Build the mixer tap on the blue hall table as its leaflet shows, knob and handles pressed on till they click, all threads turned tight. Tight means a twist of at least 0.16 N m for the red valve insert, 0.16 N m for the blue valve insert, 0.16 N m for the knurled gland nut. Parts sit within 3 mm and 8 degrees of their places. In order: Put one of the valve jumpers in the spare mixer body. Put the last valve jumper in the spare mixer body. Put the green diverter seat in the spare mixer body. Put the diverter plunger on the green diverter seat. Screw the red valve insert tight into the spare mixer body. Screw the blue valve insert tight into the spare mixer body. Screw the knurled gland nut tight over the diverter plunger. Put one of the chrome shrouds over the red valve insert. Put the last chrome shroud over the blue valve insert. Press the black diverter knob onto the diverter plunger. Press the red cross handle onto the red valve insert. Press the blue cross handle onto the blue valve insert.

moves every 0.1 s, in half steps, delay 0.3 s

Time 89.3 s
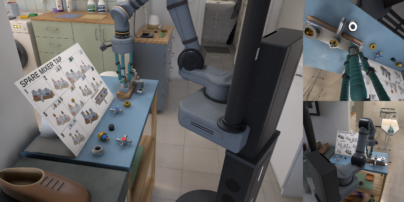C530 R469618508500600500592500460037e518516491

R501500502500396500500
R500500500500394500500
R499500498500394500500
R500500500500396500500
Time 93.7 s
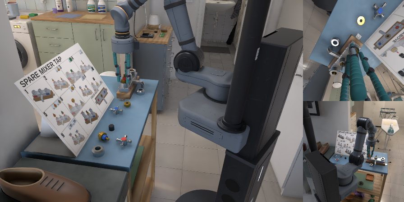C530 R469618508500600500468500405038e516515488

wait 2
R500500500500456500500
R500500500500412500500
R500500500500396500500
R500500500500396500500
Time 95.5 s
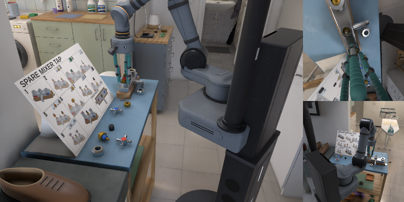C530 R469619509500600500593500537038e519517493

R500500500499396498500
R500500500499396498500
R500500500500394500500
R500500500500394500500
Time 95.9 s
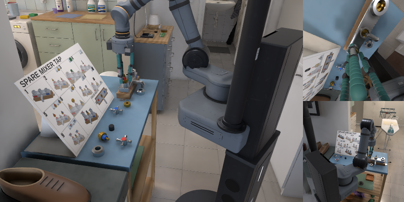C530 R469618508500600500539500592038e519517494

R500500500500394500500
R498500501500396500500
R500500500500396500500
R500500500500402500483
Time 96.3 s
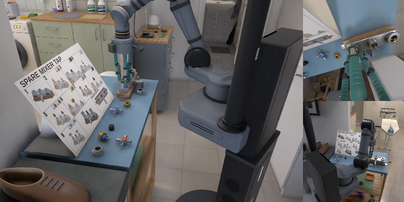C530 R469618508500600500463500593038e520518496

R500500500500436500500
R500500500500480500500
R500500500500536500500
R500500500500582500500
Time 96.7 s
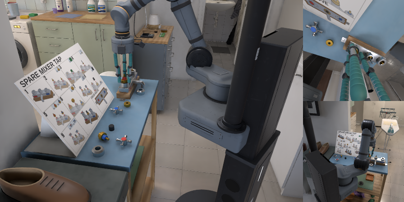C530 R469618508500600500409500542037e520518496

R500500500500602500500
R500500500500604500500
R500500500500604500500
R500500500500604500500
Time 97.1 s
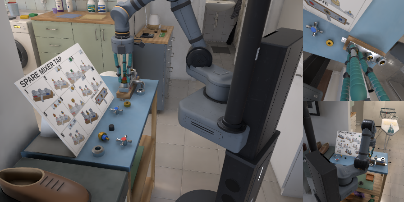C530 R469619508500600500418500558030e520518496

R500500500500606500500
R500500500498606501500e501500502
R500500500500604500500
R500500500500604500500
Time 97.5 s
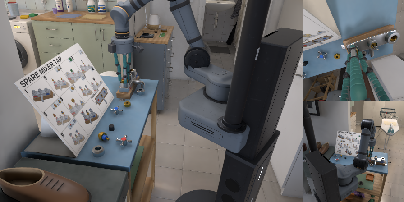C530 R469619508500600500492500600029e519517495

R500500500500604500500
R500500500500604500500
R500500500501604502500
R500500500501604502500
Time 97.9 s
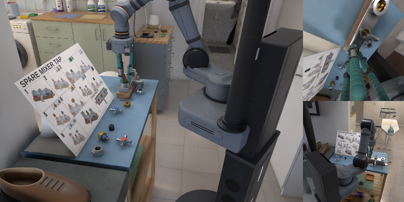C530 R469619508500600500557500582029e519517495

R500500500500604500500
R500500500500606500500
R500500500500606500500
R500500500500604500500
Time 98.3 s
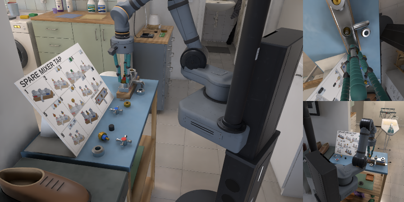C530 R469619508500600500598500519029e518517493

R500500500500604500500
R500500500500604500500
R500500500500604500500e499498496
R500500500500598500500
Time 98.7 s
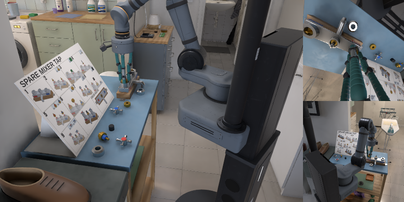C530 R469619508500600500583500445029e517516491

R500500500500562500500
hold
hold
R500500500500502500500
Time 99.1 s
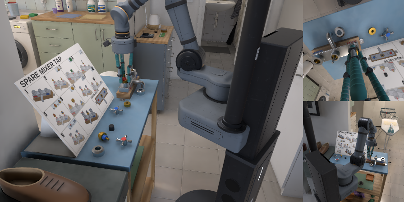C530 R469619508500600500523500403029e516516490

R500500500500502500510
R500500500500502500509
hold
hold
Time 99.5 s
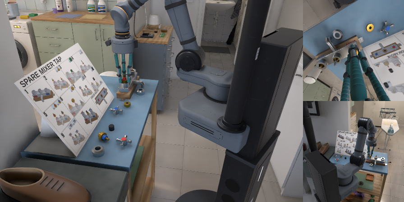C530 R469619508500600500514500401029e516516489

R500496500
R500480500
R499460498500498500509
R498444490500488500500
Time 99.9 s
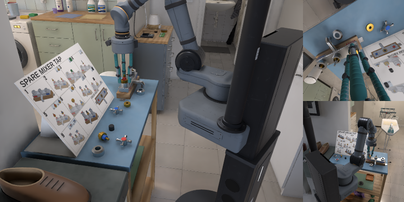C530 R469619508500600500513500401038e516516489

R498440477500476500500
R496460461500452500500
R494484449500432500500
R493502441501424497500
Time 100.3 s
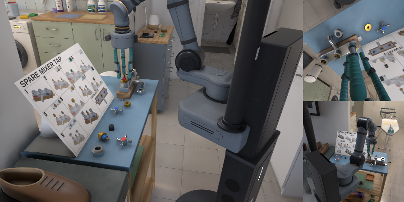C530 R469611508500600500516500401047e519514488

R493508439499424498500
R493510441500424500500
R494512443500424500500
R494512443498424501500
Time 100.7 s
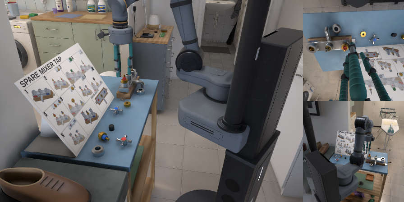C530 R468606498500600500557501418047e522513483

R493514441497424499500
R493516441500424500500
R493516441500424500500
R493514441498424501500
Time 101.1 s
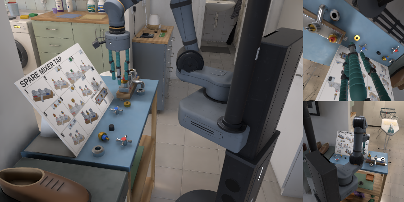C530 R466609483500600500595500468047e521513479

R495516440497424499500
R493516441500424500500
R493516439500424500500
R493514439498424501500
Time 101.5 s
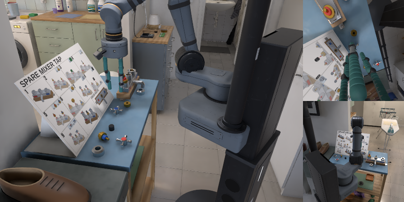C530 R465612472500600500598500518047e519514476

R493514441498424501500
R494516443498424501500
R493516441500424500500
R493514441500424500500
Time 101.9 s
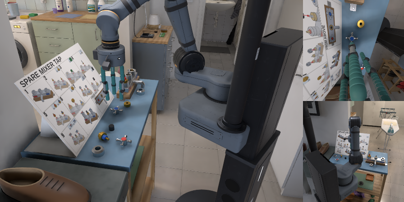C530 R463615459500600500573500569047e515515470

R493514439500424500500
R493516441497424499500
R493516441498424501500
R493516441500424500500
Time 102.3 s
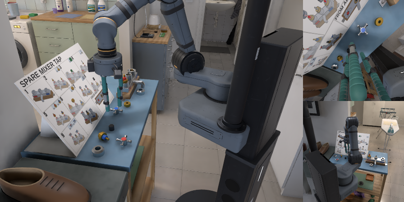C530 R462619445500600501517500599047e510517463

R495514440500424500500
R494514443500426500500
R493514447498430501500
R496510459498446501500
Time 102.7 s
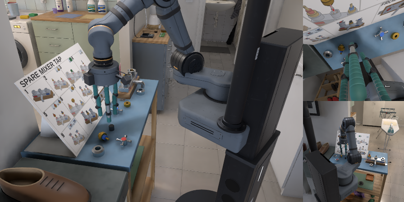C530 R461622434500600500467500595047e506519457

R499506473500464500500
R499502485500482500500
R498502494498492501500
R499502498498496501500
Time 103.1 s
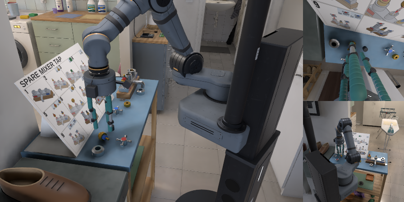C530 R460625423500600500426500567047e503521450

hold
hold
hold
R502514499
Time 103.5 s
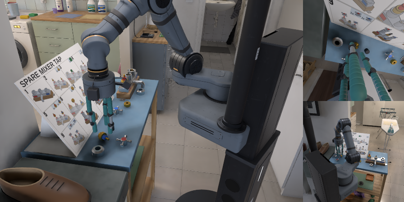C530 R459625420500600500420500560047e502522449

R502528499
R502536499
R500538500
R502536499
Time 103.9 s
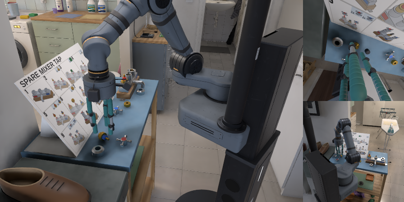C530 R460627420500600500420500560047e502522448

R500530500
R500518500
hold
hold
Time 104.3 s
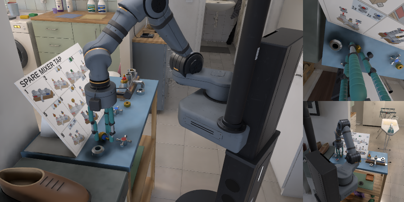C530 R460635420500600500420500560047e499525447

hold
R500500500500500500487
hold
hold
hold
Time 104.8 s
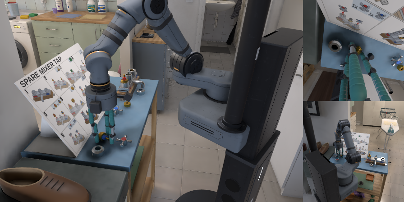C530 R460637420500600500420500560047e498526446

hold
hold
R500488500
R500468500
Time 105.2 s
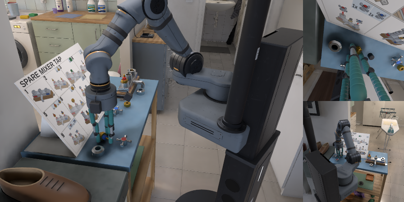C530 R460637420500600500420500560037e498526446

R502452510500508500500
R504446528500524500500
R506454547500540500500
R509468560500550500500
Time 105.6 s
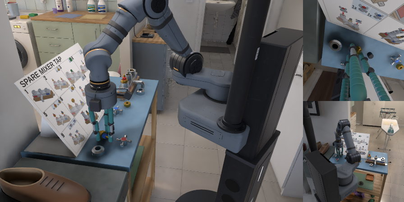C530 R460634420500600500420500560037e500525447

R511478566502556499500
R511478566501558497500
R511478566499558498500
R512480568500558500500
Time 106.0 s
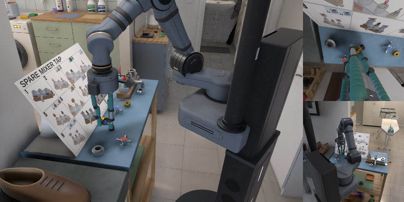C530 R462624431500600500442500582037e507519457

R512480568502558499500
R512480568502558499500
R511480566500558500500
R512478568500558500500
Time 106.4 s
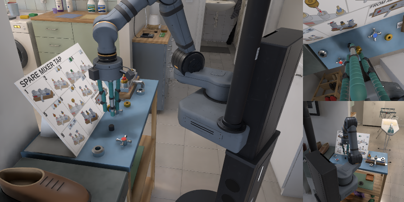C530 R464619446500600499483500598037e513516466

R511478566500558500500
R511480566502558499500
R510480567502558499500
R512480568500558500500
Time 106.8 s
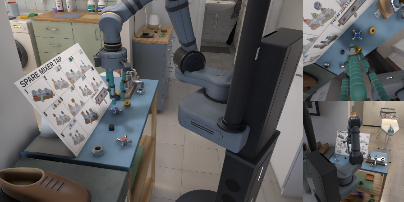C530 R466615460500600499526501596037e519514473

R511480566500558500500e522498532
R511480564500558500500
R508478563495554508500
R506480562486546524500
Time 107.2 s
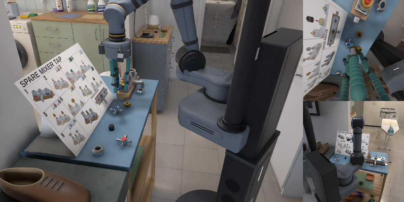C530 R468611473499600499561501580037e523513478

R508480563481538537500
R509482565483536540500
R504486564486534543500
R502490563489532546500
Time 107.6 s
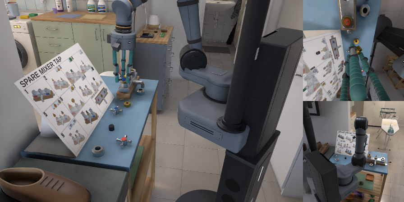C530 R470607486491599495586511549037e532512485

R504492558492528543500
R506494545497520533500e559500521
R502496533498516524500e543500525
R502496529497512520500e532500524
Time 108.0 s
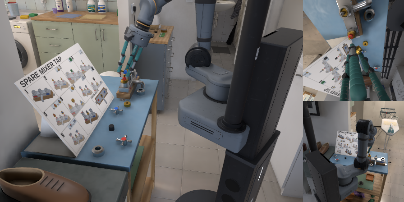C530 R471604501454588491586547521037e556511490

R502496529497512520500e528502524
R503498526497512520500e525502523
R504498524499510520500e521504518
R504498524498510518500e518506515
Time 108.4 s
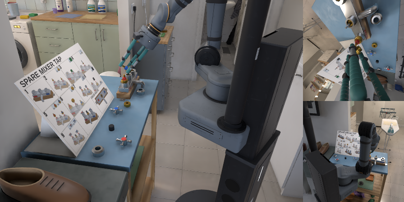C530 R471603508439579495579561510037e562511494

R502498523498510518500e512508510
R500496523499510520500e509510507
R501498532499508526500e507518514
R503496554500508540500
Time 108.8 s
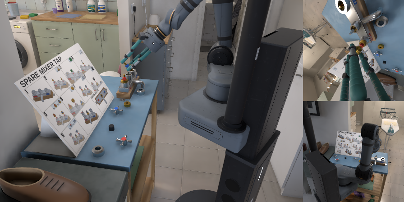C530 R473603514429570500570571502037e567512498

R508494574502506552500
R509494582502504559500
R508502580504500558500
R510516579504500556500
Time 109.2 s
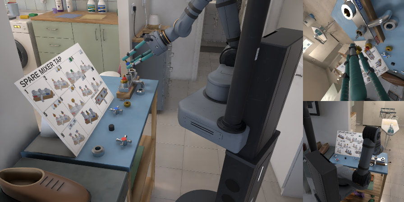C530 R473603522416554505554584497037e567516502

R513530565503500548500
R510536539500500530500
R504528518501500515500
R500514506500500506500
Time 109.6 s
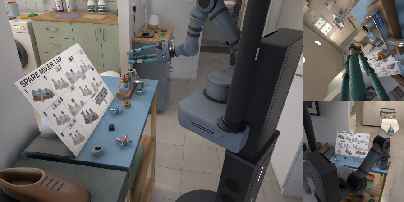C530 R475603539402515508515599499037e561536521

R501508502
hold
hold
R499500498501500502500
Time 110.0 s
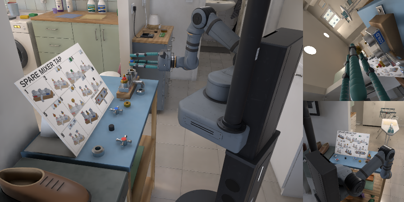C530 R476609545400500508500600500037e559551529

hold
R500500500500500500500
hold
hold
